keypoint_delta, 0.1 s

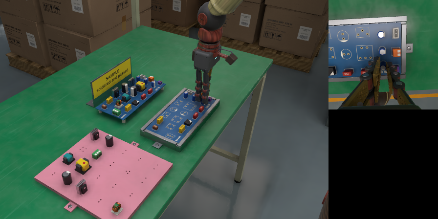R 141 603 889, 0 100 0, 54 0 84, 12. Camera 659, 1 60 80, 100 -1 0

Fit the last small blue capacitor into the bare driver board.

R500501500502500505498500497
